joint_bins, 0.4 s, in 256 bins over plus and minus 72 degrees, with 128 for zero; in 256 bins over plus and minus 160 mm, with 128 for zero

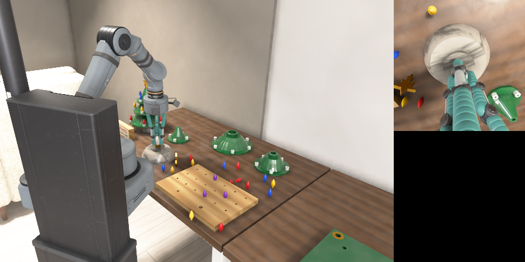R joints -73 86 31 104 -14 52 158, 467 73 79, 0 0 -100, 6 100 0, 20. Torso joints 732. Base. Camera -592 -503 664, 85 32 -41, 36 -93 1

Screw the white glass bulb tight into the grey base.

128 128 128 128 128 128 130 61 128 128 128 128
